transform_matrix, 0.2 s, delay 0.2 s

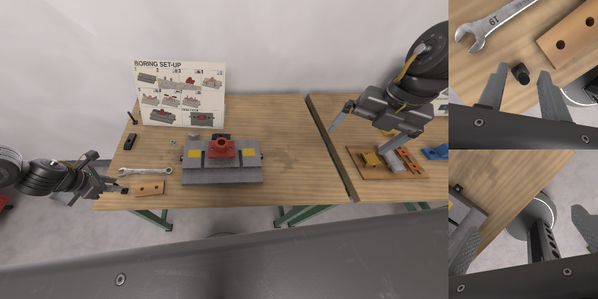R 334 -373 313, 0 0 -100, -64 -77 0, 110. L 392 363 71, 24 -28 -93, -76 -65 0, 36. Base. Camera 121 -8 639, 55 -6 -83, -12 -99 0
right matrix: 0.766 -0.643 0.003 0.334 -0.643 -0.766 0.000 -0.373 0.002 -0.001 -1.000 0.313; gripper: 0.110
left matrix: 0.600 -0.764 0.238 0.392 -0.709 -0.645 -0.284 0.363 0.371 0.002 -0.929 0.071; gripper: 0.036
base: 0.000 0.000 0.000

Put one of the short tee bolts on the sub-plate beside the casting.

right matrix: 0.766 -0.643 0.003 0.334 -0.643 -0.766 0.000 -0.373 0.002 -0.002 -1.000 0.313
left matrix: 0.600 -0.763 0.241 0.393 -0.708 -0.646 -0.285 0.362 0.373 0.000 -0.928 0.062
